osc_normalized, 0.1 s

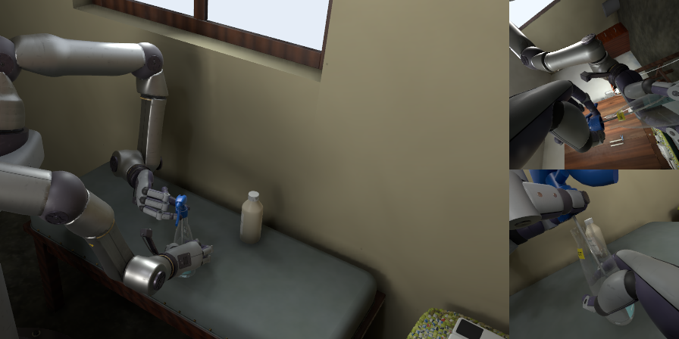R 411 309 52, -48 68 -55, 82 58 0, 41, tips 22 38 136, 25 76 140, 6 116 138, -18 116 134. L 425 280 200, 99 -5 -11, 2 97 -24, 3, tips 16 -31 136, 24 -70 138, 6 -32 79, -11 -28 70. Camera 832 -688 989, -19 82 -53, 96 27 7

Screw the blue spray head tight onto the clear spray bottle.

[0.000, 0.000, 0.000, 0.000, 0.000, 0.000, 0.53, 0.000, 0.000, 0.000, 0.000, 0.000, 0.000, 0.000, 0.000, 0.000, 0.000, 0.000, 0.000, 0.000, 0.000, 0.000, 0.000, 0.000, 0.000, 1.00, 0.000, 0.000, 0.000, 0.000, 0.000, 0.000, 0.000, 0.000, 0.000, 0.000, 0.000, 0.000]
